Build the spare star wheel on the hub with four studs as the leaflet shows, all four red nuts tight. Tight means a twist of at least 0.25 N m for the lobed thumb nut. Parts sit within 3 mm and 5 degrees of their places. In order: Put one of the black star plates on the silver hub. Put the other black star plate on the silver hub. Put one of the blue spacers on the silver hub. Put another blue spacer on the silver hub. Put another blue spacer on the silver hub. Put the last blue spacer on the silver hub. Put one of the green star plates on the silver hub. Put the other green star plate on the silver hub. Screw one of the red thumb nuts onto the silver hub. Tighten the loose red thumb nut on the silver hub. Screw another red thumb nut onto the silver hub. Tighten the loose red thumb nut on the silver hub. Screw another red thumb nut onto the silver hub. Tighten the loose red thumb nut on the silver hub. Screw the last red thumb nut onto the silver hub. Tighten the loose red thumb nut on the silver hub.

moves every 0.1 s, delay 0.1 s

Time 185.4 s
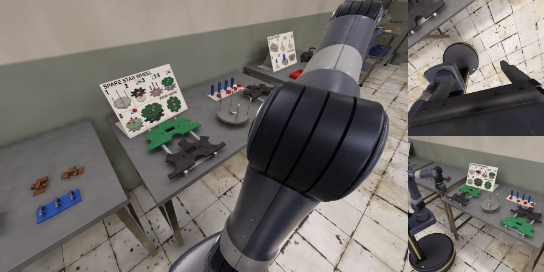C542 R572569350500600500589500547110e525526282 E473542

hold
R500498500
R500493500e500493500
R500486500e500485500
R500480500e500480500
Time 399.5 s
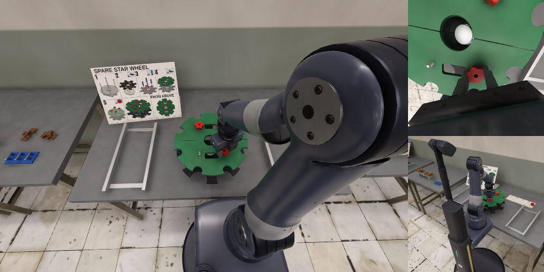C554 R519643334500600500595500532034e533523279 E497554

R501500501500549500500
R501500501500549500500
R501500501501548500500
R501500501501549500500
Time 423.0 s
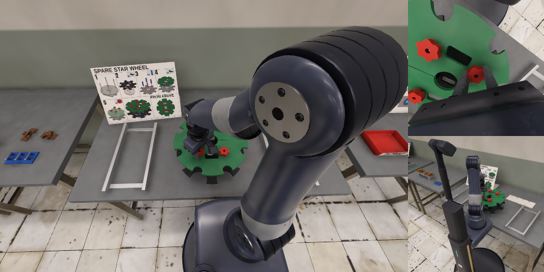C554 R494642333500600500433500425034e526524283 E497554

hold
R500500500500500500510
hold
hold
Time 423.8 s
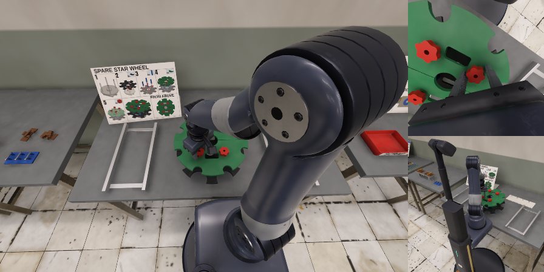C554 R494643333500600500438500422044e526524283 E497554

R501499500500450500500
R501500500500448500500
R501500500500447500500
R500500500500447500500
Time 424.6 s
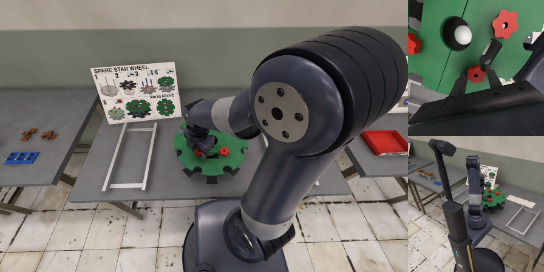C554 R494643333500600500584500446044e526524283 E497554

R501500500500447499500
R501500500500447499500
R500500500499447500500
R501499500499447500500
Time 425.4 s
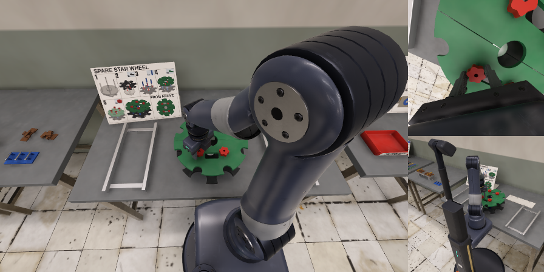C554 R494642333500600500559500581044e526524283 E497554

R501500500500448500500
R500500500500448500500
R500500500500447500500
R501499500500448500500
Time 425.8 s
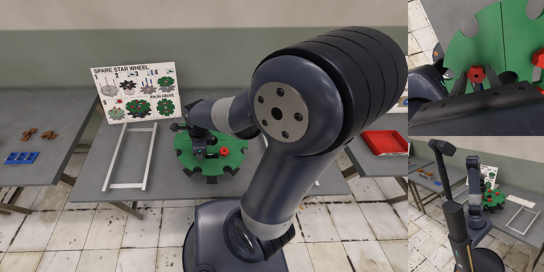C554 R494643333500600500482500598044e526524283 E497554

R501499500500448500500
R501500500500447500500
R501500500500448500500
R501500500500451500500
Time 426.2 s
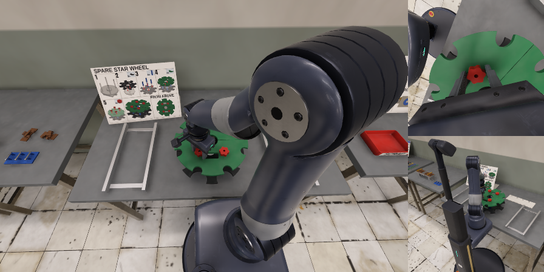C554 R494643333500600500412500547044e526524283 E497554

R500499499500469500500
hold
hold
R501500500500500500460
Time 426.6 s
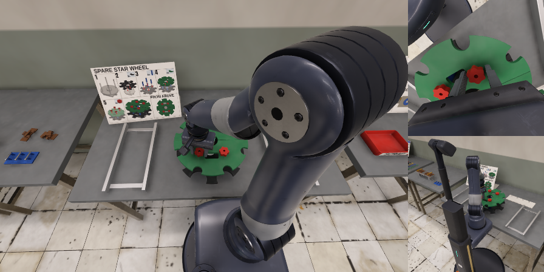C554 R494642333500600500402500521044e526524283 E497554

R501500500500500500460
R501500500500501500460
R501500500500501500465
R501500500500504500500
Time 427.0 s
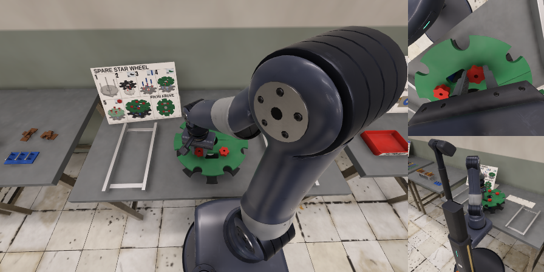C554 R494643333500600500402500522034e526524283 E497554

R501500500500522500500
R501500500500542500500
R501500500500551500500
R501500500500552500500
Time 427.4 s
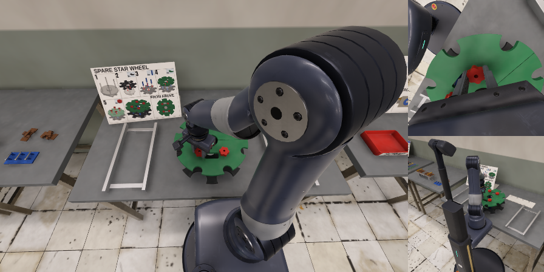C554 R494643333500600500427500568034e526524283 E497554

R501500500501553500500
R501500500501553500500
R502500499500553500500
R502500499501553500500
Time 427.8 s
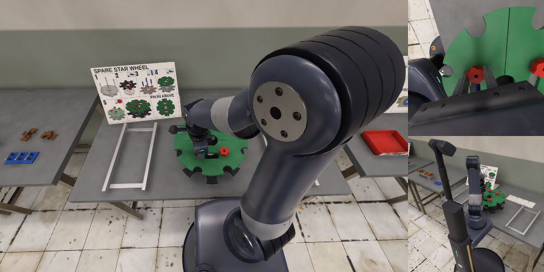C554 R494643333500600500498500600034e526524283 E497554

R502500499501553500500
R502500499500553500500
R502500499500553500500
R501500499501552500500
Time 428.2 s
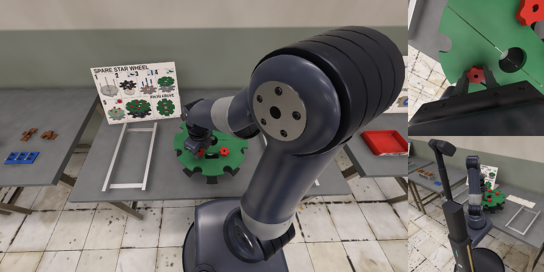C554 R494643334500600500571500571034e526524283 E497554

R501500499501553500500
R501500498500553500500
R501500498500554500500
R501500498500553499500
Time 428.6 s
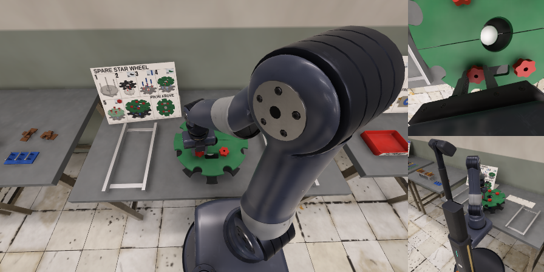C554 R494643333500600500600500508034e526524283 E497554

R501500498500553499500
R501500498500553500500
R501500498500553500500
R500500498500552499500
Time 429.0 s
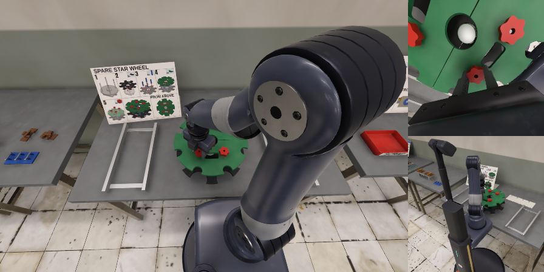C554 R494643333500600500567500426034e526524283 E497554

R500500499500553499500
R500500499500554500500
R500500499500552500500
R500500499500552500500
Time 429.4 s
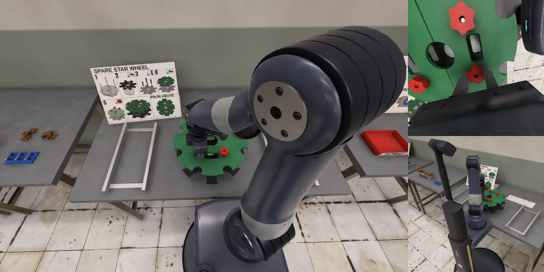C554 R494643333500600500493500400034e526524283 E497554

R500500499500553500500
R500500499500549500500
R500500499500531500500
R500500500500511500500
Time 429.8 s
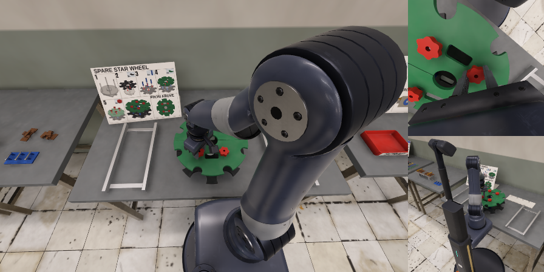C554 R494643333500600500435500424034e526524283 E497554

hold
hold
R500500500500500500510
hold
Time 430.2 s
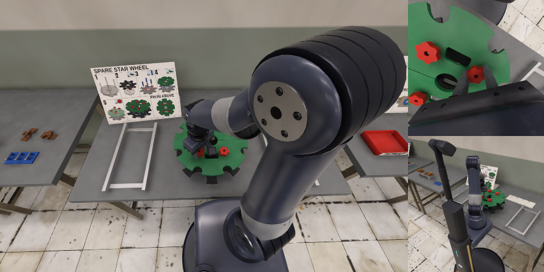C554 R494643333500600500432500427040e526524283 E497554

hold
hold
R501499499500496500500
R501499499500478500500
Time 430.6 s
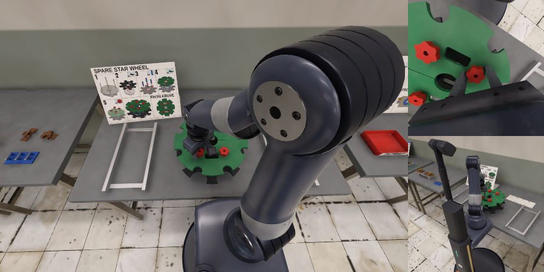C554 R494643333500600500433500426044e526524283 E497554

R501500500500460500500
R501500500500452500500
R501500500500450500500
R501500500500451500500
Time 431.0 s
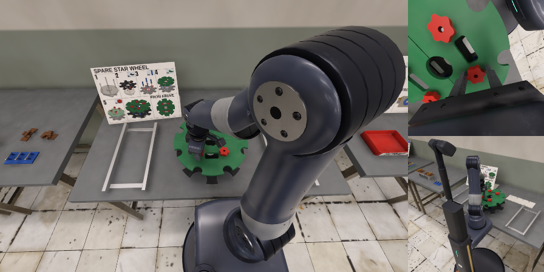C554 R494643333500600500486500401044e526524283 E497554

R500500500500451500500
R500499500500450500500
R501499499500450500500
R501499499499450500500
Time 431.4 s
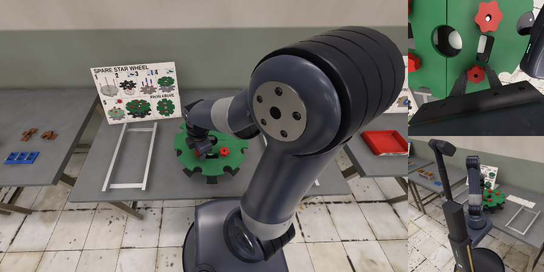C554 R494643333500600500565500424044e526524283 E497554

R501500500499450500500
R501500500500450500500
R501500500500449500500
R501500500500450500500
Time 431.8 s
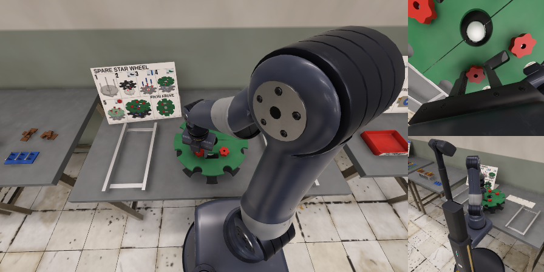C554 R494643333500600500598500481044e526524283 E497554

R501500500500450500500
R501499500500450500500
R500499500500450500500
R500500500500451500500
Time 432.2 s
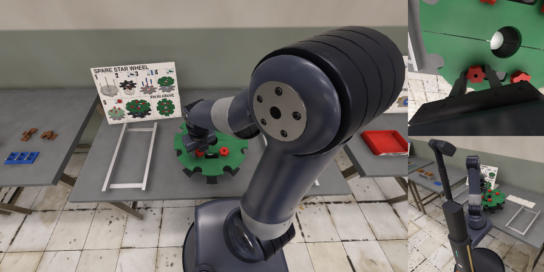C554 R494643333500600500579500562044e526524283 E497554

R501500499500450500500
R501500499500450500500
R501499500500451500500
R501499500500451500500
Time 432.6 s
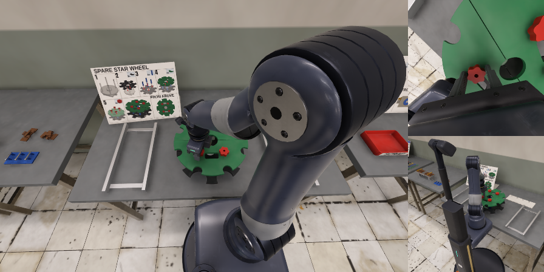C554 R494643333500600500524500597044e526524283 E497554

R501500500500454500500
R501500500500471500500
hold
hold
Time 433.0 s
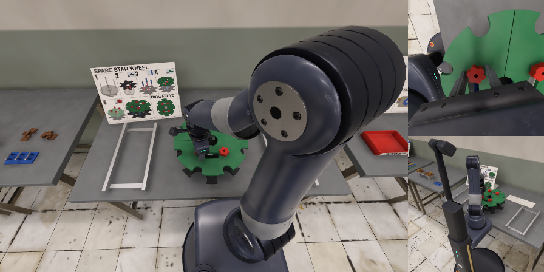C554 R494643333500600500470500595044e526524283 E497554

R500500500500500500460
R500500500500500500460
R501499499500500500460
R501499499
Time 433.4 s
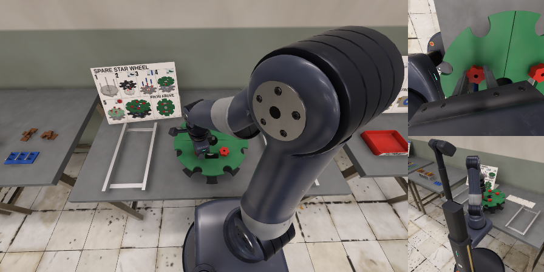C554 R494643333500600500470500595034e526524283 E497554

R501499499500504500500
R501499499500521500500
R501499499500539500500
R501499499500547500500
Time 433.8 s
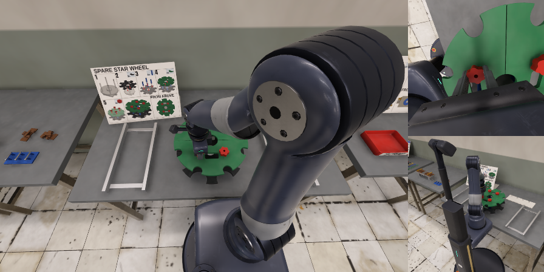C554 R494643333500600500501500600034e526524283 E497554

R501499499500548500500
R501499499500548500500
R501499499500550500500
R501499499500549500500
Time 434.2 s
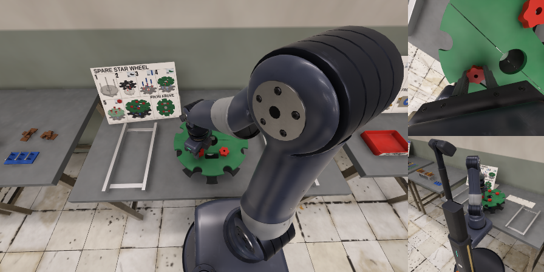C554 R494643333500600500560500580034e526524283 E497554

R501499499500548500500
R501499499500549500500
R501499499500549500500
R501499499500549500500
